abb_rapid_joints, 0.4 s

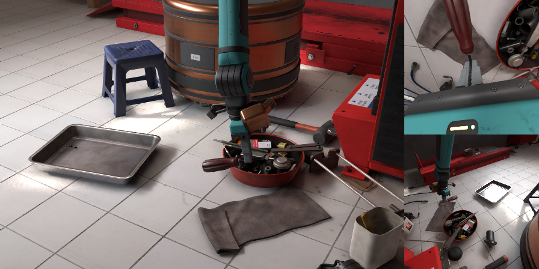R joints -78 65 87 28 22 -102, 203 879 169, -15 17 -97, -44 -89 -9, 4. Camera 558 1918 836, -19 -86 -48, -98 22 -1
MoveAbsJ [-78.1,64.8,86.9,28.3,22.5,-101.7], vmax, fine, tool0;
g_MoveTo 4.1;

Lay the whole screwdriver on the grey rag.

MoveAbsJ [-86.0,73.4,73.3,-0.6,30.9,-71.8], vmax, fine, tool0;
g_MoveTo 0.5;
